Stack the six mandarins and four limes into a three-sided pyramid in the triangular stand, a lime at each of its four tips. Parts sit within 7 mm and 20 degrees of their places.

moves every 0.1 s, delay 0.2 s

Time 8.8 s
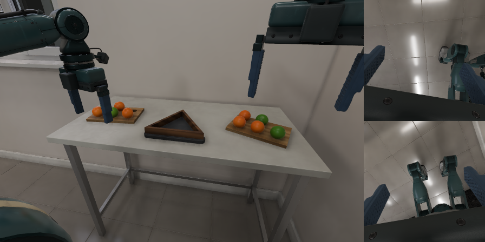C527 R541528314501600500587499451110e572487247 L436554354499600500588500452110e390515298 E529527

hold
B502502501
B507506505
B514511511
B522517516
B528523520
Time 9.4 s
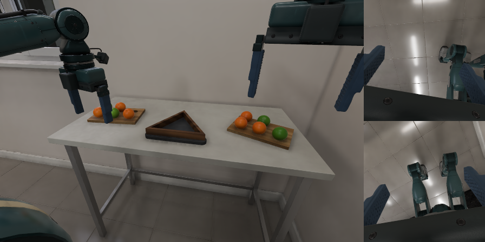C527 R541528314501600500587500451110e572487246 L436554354499600500588500452110e391515298 E529527

B533527524
B538531528
B541534530
B544537532
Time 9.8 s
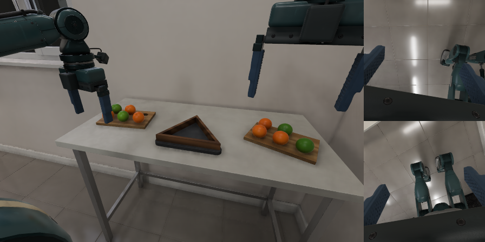C527 R541528314501600500587499451110e572487244 L436554354499600500588500452110e391515296 E529527

B545538533
B545537533
B544537533
B542535531
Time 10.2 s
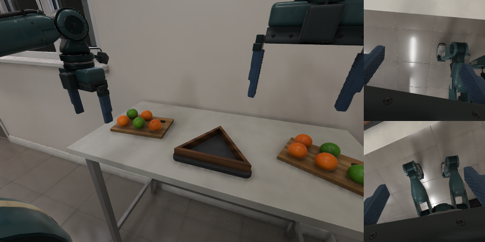C527 R541528314501600500587499451110e572487243 L436554354499600500588500452110e392515296 E529527

B539532529
B535528526
B530524522
B524520518
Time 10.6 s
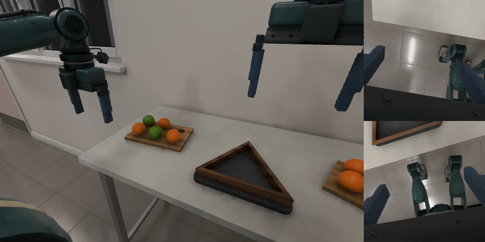C528 R541528314501600500587499451110e572487243 L436554354500600499588500452110e391515296 E529528

B517514513
B510508507
hold
hold
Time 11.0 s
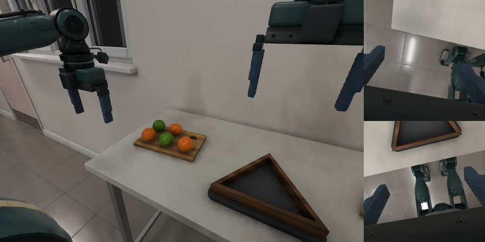C528 R541528314501600500587499451110e572487246 L436555354500600499588500452110e391515297 E529528

hold
hold
hold
E496501
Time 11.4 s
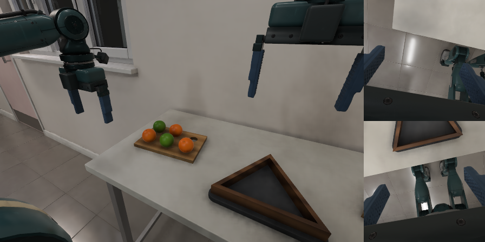C527 R541528314501600500587499451110e572487247 L436554354499600500588500452110e390515298 E529527

E476508
E446517
E415527
E398533
E401532
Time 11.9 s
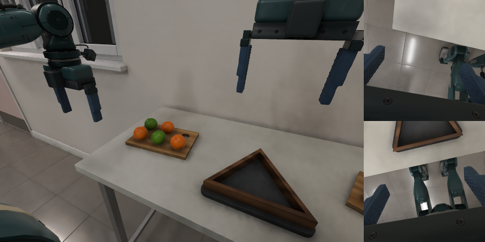C529 R533527317501600500591499459110e570486253 L426554349499600499591500459110e385515288 E524529

E423524
hold
hold
hold
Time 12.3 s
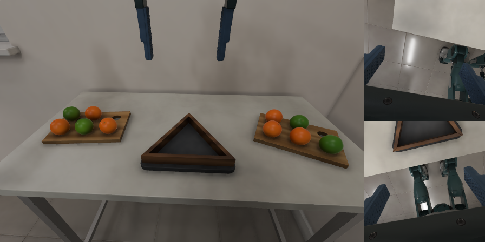C537 R494524325501600500600499499110e553483281 L383551310500600499600500500110e370512239 E500537

hold
hold
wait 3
L499500500501499500500
L497500500502498501500
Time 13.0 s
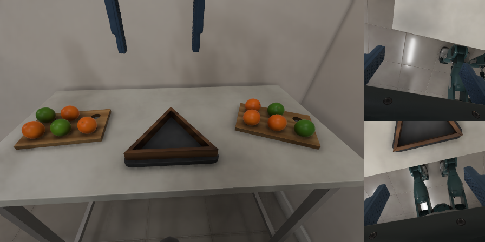C538 R487524325501600500600499506110e550483285 L378550302500600499600500507110e369511230 E496538

L494500501502497502500
L492501501503495502500
L490501502505493502500
L489501502507492502500
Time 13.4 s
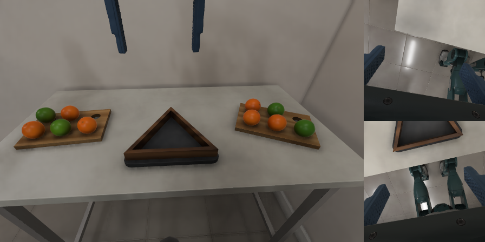C538 R487524325501600500600499506110e549483285 L376550302498600502599502510110e369512229 E496538

L487501503507491503500
L486501504508491503500
L486502505509491502500
L486503506510491501500
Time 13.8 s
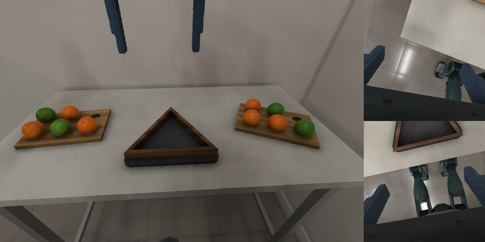C538 R487524325501600500600499506110e550483285 L371551304493599511597504523110e367517226 E496538

L487504508510491499500
L489506511510493497500e495523499
L491509513509495496500e495526502
L495511516508498494500e495529507
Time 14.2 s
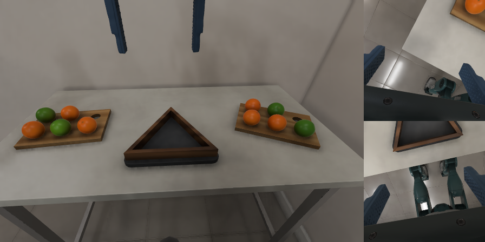C538 R487524325501600500600499506110e550483285 L365552307491596525593499536110e364527224 E496538

L501513519507502492500e495529513
L507516524506506491500e498531518
Re500500500 L513516528505510490500e500531525
L519514532505513490500e501526530
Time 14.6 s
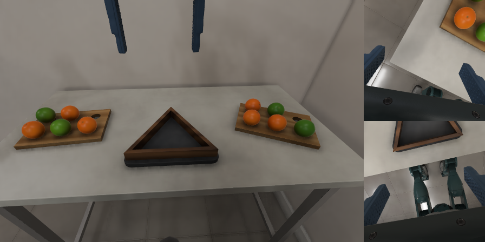C538 R487524325501600500600499506110e550483285 L364557314501593536592486535110e362538227 E496538

L526510537506515492500e504521534
L534506540506517493500e507518539
L539500541506518495500e510512543
L544494541506519498500e513505545
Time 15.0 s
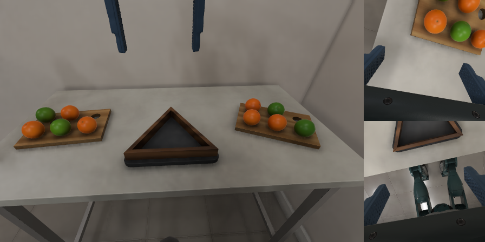C538 R487523325501600501600499506110e549483285 L374563329521589541595471514110e363550239 E496538

L549489541506520500500e516499546
L551484539506520501500e518490545
L553480535505518503500e521485544
L554479530502514504500e522478539
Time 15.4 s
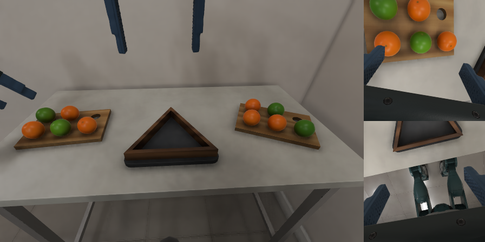C538 R487524325501600501600499506110e550483285 L393560347536585539593468484110e368553259 E496538

Re500500500 L553483524498509504500e523472535
L546488516493502504500e523470529
L536495509488493503500e521472522
L526501504486486503500e518475516
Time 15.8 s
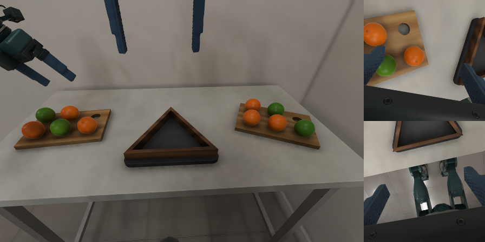C538 R487524325501600500600499506110e549483285 L416552359537587532591473467110e378544277 E496538

L517506500485481503500e515476512
L510508498484478503500e513476507
L504507497485476504500e512479506
L501506496486475504500e511481504
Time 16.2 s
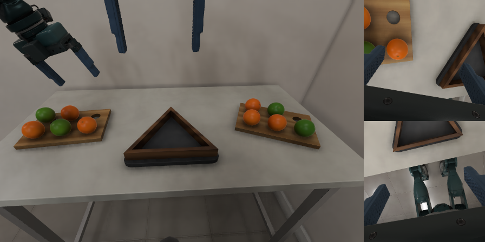C538 R487524325501600500600499506110e549483285 L426553360527594519596473494110e386532284 E496538

L498505496488476505500e510483502
L495502497491477505500e509484502
L494500497492477506500e509483500
L493499497493479506500e509484500
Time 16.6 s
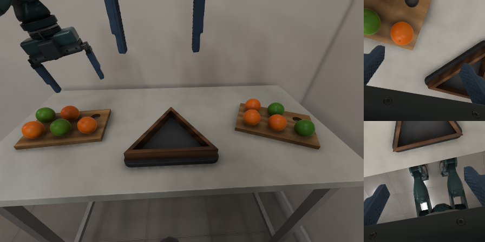C538 R487524325501600500600499506110e549483285 L426555359515598508593483534110e391524287 E496538

L493498498495481505500e508486500
L493498498496484504500e506489499
L493498498497486504500e505490499
L494498498498488504500e504492499
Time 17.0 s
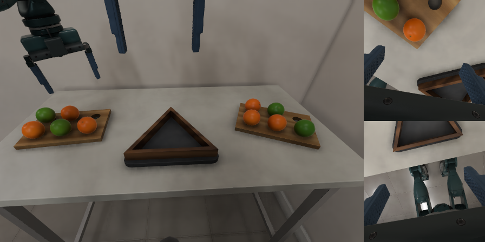C538 R487524325501600500600499506110e549483285 L423555357506600503579494562110e395517287 E496538

L496498499499491503500e504493500
L497498499499493502500
L498498500
hold
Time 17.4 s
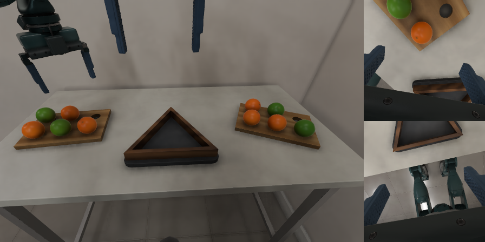C538 R487524325501600500600499506110e549483285 L420554357500600500568499574110e397513286 E496538

L499500500500500500500
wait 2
R513511508500506500461 L501517500500500500461
R527522517500512500500 L501535500
R536528523500515500500 L500546500
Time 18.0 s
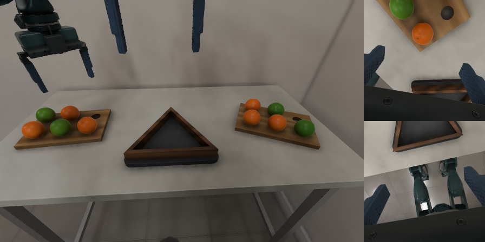C538 R487524325501600500600499506110e550483285 L420553357500600500566500575110e397513286 E496538

R537529524500516500500e527506505 L500546500e491516500
R538530524500516500500e525507505 L500542499e494513501
R538531524500516500500e524509505 L501535500
R538531524500516500500e525514509 L500520500
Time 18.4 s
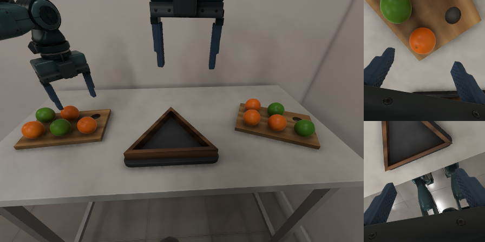C538 R501535333500600500599500486083e560485287 L420571357500600500566500575079e393520287 E496538

R538530523500516500500e526518511
R538530523500516500500e527522512
R538530524500516500500e525523512
R538530524500516500500e524524511
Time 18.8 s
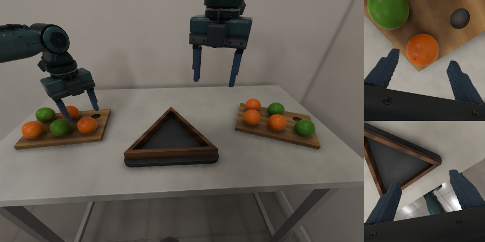C538 R517548343500600500593500463071e571491291 L420580356500600500566500575071e392523287 E496538

R538530524500516500500e522525510
R538530524500516500500e520526509
R538530524500517499500e517526508
R538531524501517499500
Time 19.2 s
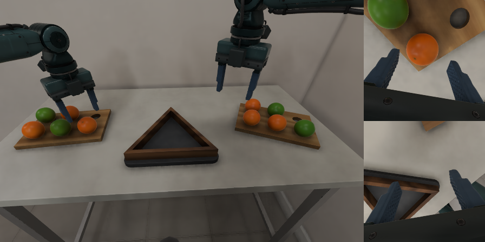C538 R534561354500600500581500442071e582501296 L420580356500600500566500575071e392523287 E496538

R538530523501516500500
R534527520500514500500e510524507
R527521517500511500500
R516513510500507500500
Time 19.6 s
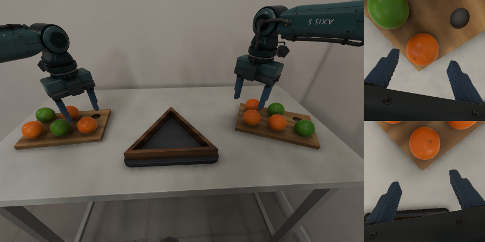C538 R550574364500600500564500423071e588512299 L420580356500600500566500575071e392523287 E496538

hold
hold
hold
R498511498
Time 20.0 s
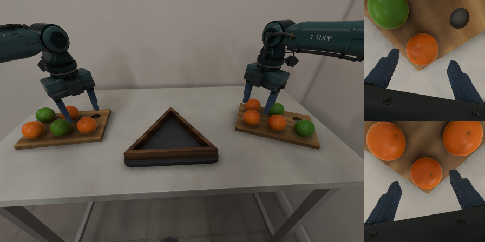C538 R557580369500600500555500417071e589518301 L420580356500600500566500575071e392523287 E496538

R497522496
R498525497500499499500
R499519499
R499514500
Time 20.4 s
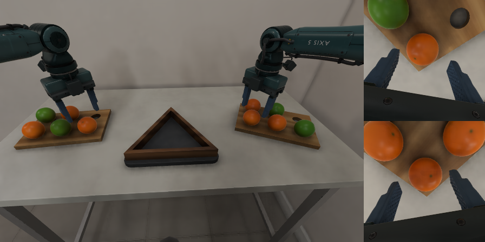C538 R557585368500600500556500417071e590519301 L420580356500600500566500575071e392523287 E496538

R500509500500501500477
R501505500
R500503500
hold
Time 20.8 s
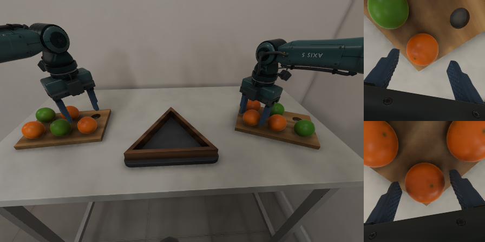C538 R556591367501600500556500417069e590521302 L420580356500600500566500575071e392523287 E496538

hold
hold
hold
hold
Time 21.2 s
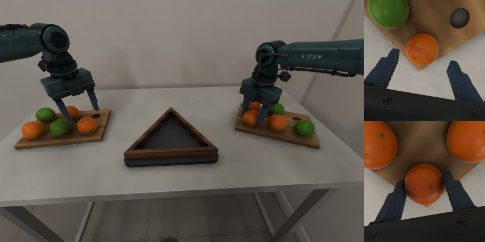C538 R556592367501600500556500417053e590522302 L420580356500600500566500575071e392523287 E496538

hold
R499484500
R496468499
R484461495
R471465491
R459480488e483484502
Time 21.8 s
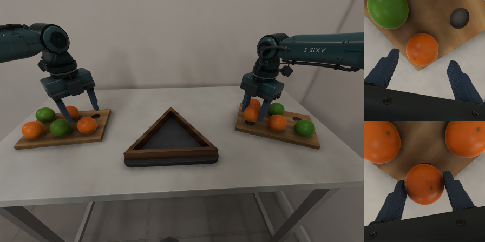C538 R556585367500600500556500417054e590519301 L420580356500600500566500575071e392523287 E496538

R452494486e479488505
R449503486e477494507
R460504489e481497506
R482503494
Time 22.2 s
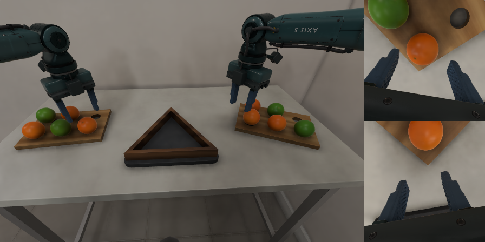C538 R540576362501600500556500417048e583513302 L420580356500600500566500575071e392523287 E496538

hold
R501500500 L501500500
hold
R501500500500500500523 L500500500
